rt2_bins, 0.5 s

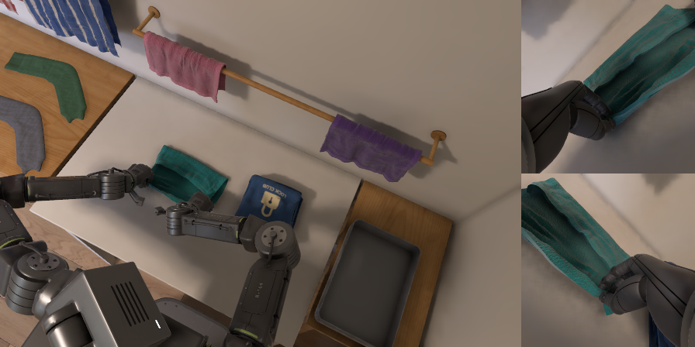R 452 102 821, 2 0 -100, 100 0 2, 0, tips 13 37 102, 21 46 104, 3 47 104, -11 43 102, -23 45 92. L 452 287 821, 1 0 -100, -100 0 -1, 0, tips 11 -38 102, 14 -50 105, 4 -49 104, -11 -44 102, -23 -46 92. Base. Camera 118 -180 1999, 41 12 -90, 44 -90 8

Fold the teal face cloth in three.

0 143 128 144 128 140 128 255 128 128 128 128 128 128 128 128 128 128 128 128 128 128 128 145 127 146 126 141 128 255 128 128 128 128 128 128 128 128 128 128 129 128 128 128 128 128 128 128
